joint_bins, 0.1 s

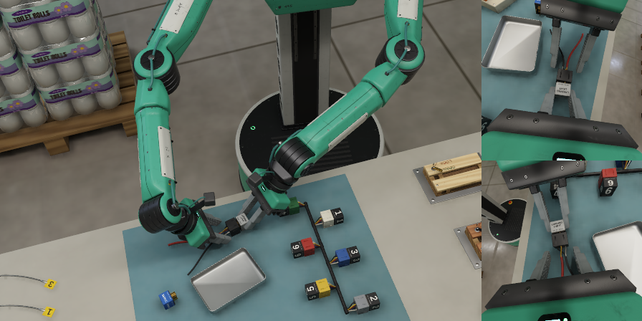R joints 79 30 -88 32 -58 92 -111, 745 -332 23, -21 55 -81, 94 34 -1, 46. L joints 72 -11 -82 45 -97 46 -19, 722 -266 21, 23 -62 -75, -93 -36 1, 27. Torso joints 625. Camera 1548 -243 1308, -62 -1 -79, 9 99 -9

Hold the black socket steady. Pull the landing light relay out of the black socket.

128 129 128 130 128 127 129 108 127 127 129 127 129 127 124 3 128
